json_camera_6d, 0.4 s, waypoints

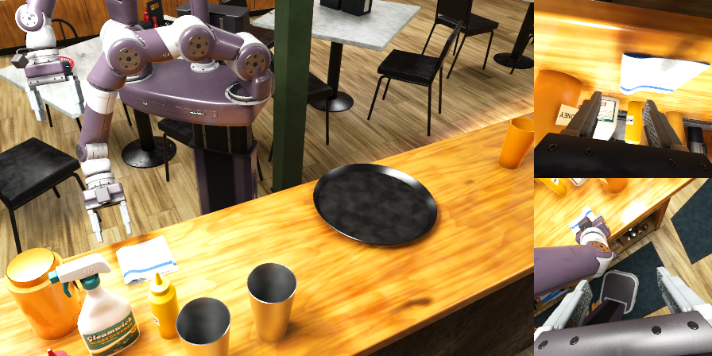R -524 -167 1074, 15 95 28, -99 14 5, 94. L -384 141 1063, 29 95 -11, 92 -25 29, 60. Camera 1802, 0 -78 -62
{"right": {"position": [-0.524, -0.167, 1.074], "rotation": [-0.003, 0.284, -0.959, -0.988, 0.144, 0.046], "gripper": 0.094}, "left": {"position": [-0.384, 0.141, 1.063], "rotation": [-0.247, 0.181, 0.952, 0.924, -0.252, 0.288], "gripper": 0.060}}

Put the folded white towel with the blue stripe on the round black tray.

{"right": {"position": [-0.525, -0.166, 1.073], "rotation": [-0.003, 0.285, -0.959, -0.988, 0.145, 0.046], "gripper": 0.094}, "left": {"position": [-0.360, 0.190, 1.057], "rotation": [-0.253, 0.179, 0.951, 0.908, -0.296, 0.297], "gripper": 0.060}}
